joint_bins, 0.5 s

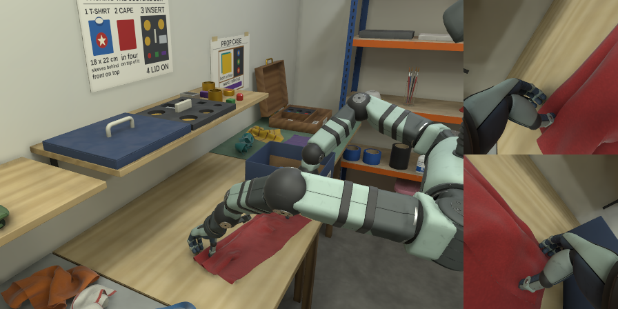R joints 108 26 47 103 50 28 -5, 547 -174 13, 1 0 -100, 98 -21 0, 68, tips 12 -2 104, 18 80 105, 3 77 105, -11 81 102. L joints 104 19 43 74 25 6 -41, 651 138 19, 3 -1 -100, -97 22 -3, 30, tips 13 -18 104, 18 -61 105, 4 -60 105, -11 -61 102. Torso joints 690. Base. Camera 161 860 693, 45 -81 -39, -88 -48 0

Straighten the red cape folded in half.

129 128 128 133 130 131 132 250 129 126 128 128 130 128 129 133 127 128 130 128 128 128 128 128 128 128 128 94 128 128 128 128 128 128 128 128 128 128 128 128 128 128 128 128
